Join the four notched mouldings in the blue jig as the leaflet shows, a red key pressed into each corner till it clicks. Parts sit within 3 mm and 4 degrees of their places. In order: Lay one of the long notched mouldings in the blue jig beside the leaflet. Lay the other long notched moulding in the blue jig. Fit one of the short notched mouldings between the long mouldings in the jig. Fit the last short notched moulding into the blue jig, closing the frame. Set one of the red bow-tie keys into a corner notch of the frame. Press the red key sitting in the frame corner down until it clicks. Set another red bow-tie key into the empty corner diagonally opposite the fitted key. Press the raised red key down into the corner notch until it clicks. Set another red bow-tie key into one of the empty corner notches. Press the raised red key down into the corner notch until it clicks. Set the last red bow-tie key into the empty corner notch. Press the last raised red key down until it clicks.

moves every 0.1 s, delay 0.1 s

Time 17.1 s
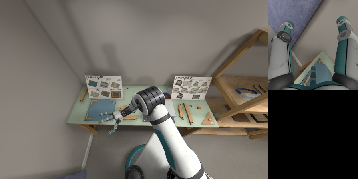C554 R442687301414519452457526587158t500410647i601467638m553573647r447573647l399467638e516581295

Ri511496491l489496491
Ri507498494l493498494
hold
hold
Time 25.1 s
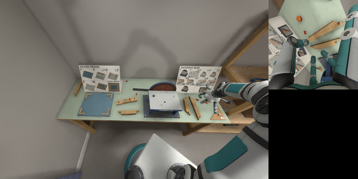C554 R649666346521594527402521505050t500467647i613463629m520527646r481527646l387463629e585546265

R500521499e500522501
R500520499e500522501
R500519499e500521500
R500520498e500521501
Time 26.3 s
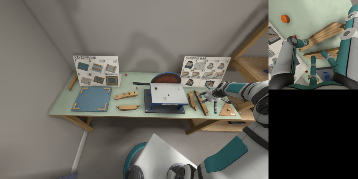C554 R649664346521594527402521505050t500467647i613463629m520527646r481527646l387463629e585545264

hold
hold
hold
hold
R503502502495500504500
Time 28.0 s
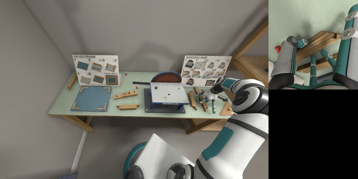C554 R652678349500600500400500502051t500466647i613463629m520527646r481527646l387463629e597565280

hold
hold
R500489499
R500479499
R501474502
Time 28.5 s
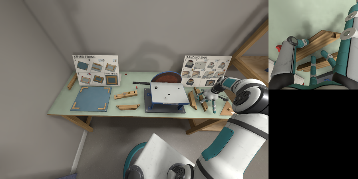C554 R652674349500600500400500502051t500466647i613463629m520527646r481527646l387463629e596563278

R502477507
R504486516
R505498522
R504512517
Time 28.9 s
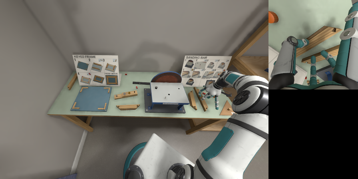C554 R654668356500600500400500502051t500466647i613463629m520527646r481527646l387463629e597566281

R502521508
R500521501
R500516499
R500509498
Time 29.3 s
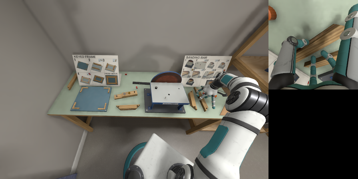C554 R654677358500600499400500502051t500466647i613463629m520527646r481527646l387463629e599571284

R500505499
hold
hold
hold
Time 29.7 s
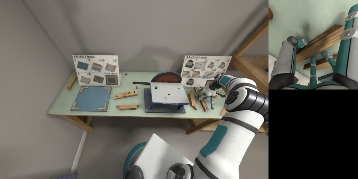C554 R654678358500600500400500502051t500466647i613463629m520527646r481527646l387463629e599571284

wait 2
Rt500503500m498498500r502497500
Rt500507500m496495500r504495500
Rt500510500m495493500r503496500
Rt500505500m498497500r503496500
Rt500504500m497496500r503496500
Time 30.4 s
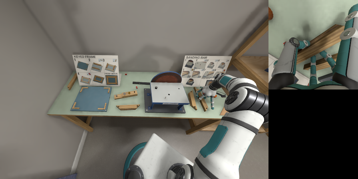C554 R654678358500600500400500502038t500474647i613463629m516522646r484523647l387463629e599571284

Rt500503499m499498499r501499499
Rt500508496i498501502m496495497r503496497l502501502
Rt500512494i495502505m494491496r505492496l505502505
Rt500513493i493502506m494490495r505491495l507502506
Ri493502506l507502506
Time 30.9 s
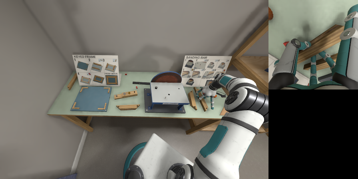C554 R654678358500600500400500502034t500476646i610464632m514521646r486521646l390464632e599571284

Ri494502505r504491496l506502505
Ri494502505l506502505
Ri495502504m497490495
R497488498501501499500
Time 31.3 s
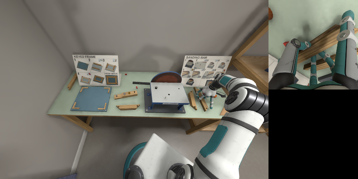C554 R654678358500600500400500502033t500476646i603467638m513521646r486521645l398467638e599571284

R491468498503502498500
R485452497506506497500
R482446495510512494500t500513494m497490496r502491497l501500501
R482445494514517493500
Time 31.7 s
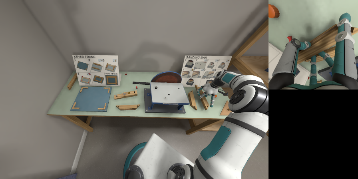C554 R650665357504600506400503509033t500476646i600468640m514520645r487521645l399467639e591557276

R483446493518519493500
R483449493520519494500
R482450493521520495500
R479450493520521498500
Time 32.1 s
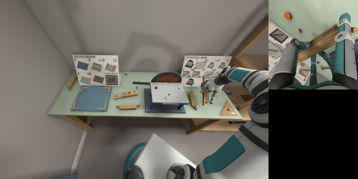C554 R643642356519594529408507538033t500476646i600468640m514520646r486521646l402468641e577539258

R473450491518522503500
R466452490515522508500
R458457488512522512500i499500500m498489496r501491496l499500499
R450465486509522515500
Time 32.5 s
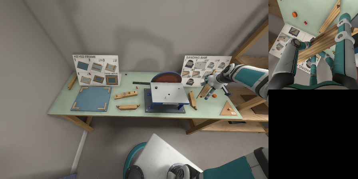C554 R633624354527586543422493563033t500476646i600468640m514520646r486521646l402468641e566533245

R445475484507521517500
R442484483506520518500i496501502
R440492482505519517500i494502503m498490496
R439498482504517517500
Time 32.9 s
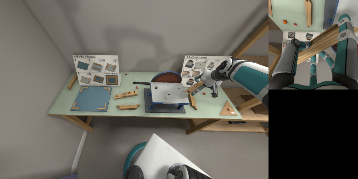C554 R606612347521586547454466582033t500475646i597468641m514520646r486520645l405469643e554529226

R439503482503516517500i495502503r500491497
R440507483502514516500i495502502
R441512484501512515500
R443517484500510514500
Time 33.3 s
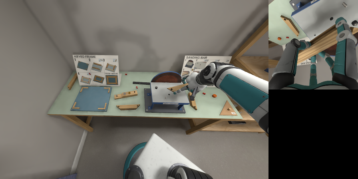C554 R580614341512587547483455588033t500475646i590471645m514520646r486520645l405469643e552530215

R447522485500507513500
R454524487500505511500
R465522490500503508500m499489496
R476517493500501505500
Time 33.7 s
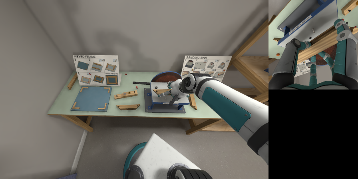C554 R559623335503588547501453588033t500475646i589471645m514520646r486520645l405469643e553530211

R489509497
hold
R501499499
hold
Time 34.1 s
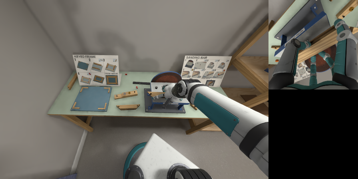C554 R554627334500588547503453588033t500475646i589471645m514520646r486520645l405469643e554530211

hold
B498503500
Rm500489496r499491497 B496507500
B494512500
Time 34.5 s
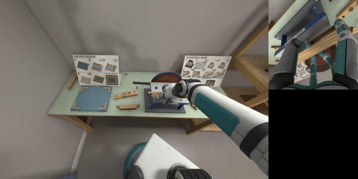C554 R554627334500588547503453588033t500475646i589471645m514520646r486520645l405469643e553530211

B491516500
B489520500
B487523500
B485527500
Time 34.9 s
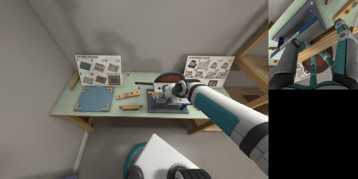C554 R554627334500588547503453588033t500475646i589471645m514520646r486520645l405469643e552530211

B482530500
B481534500
B479537500
B478540500
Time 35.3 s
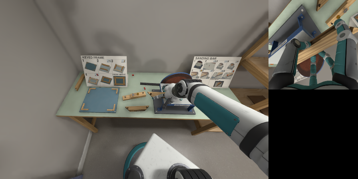C554 R554627334500588547503453588033t500475646i589471645m514520646r486520645l405469643e551530212

B476542500
B475544500
B474547500
B473549501
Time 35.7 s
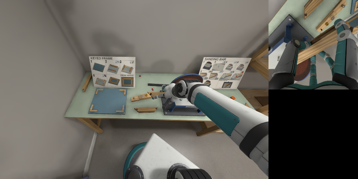C554 R554627334500588547502453588033t500475646i589471645m514520646r486520645l405469643e551530212

Rt500514493r498491498 B472550501
B471550500
B471551500
B471551500
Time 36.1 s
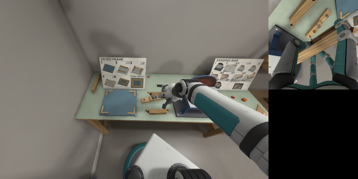C554 R554627334500588547502453588033t500475646i589471645m514520646r485520646l405469643e551530211

B471551500
B471551500
B472550500
B473549500
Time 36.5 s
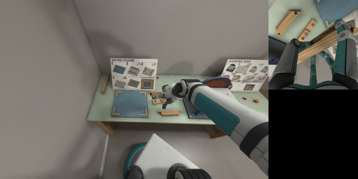C554 R554627334500588547502453588033t500475646i589471645m514520646r485520646l405469643e551530211

B473547500
B474546500
Rm501489496 B475544500
B477541501
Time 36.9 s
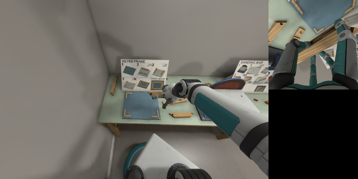C554 R554627334500588547502453588033t500475646i589471645m514520646r485520646l405469643e551530211

B478538501
B480535500
B482533500
B484529500
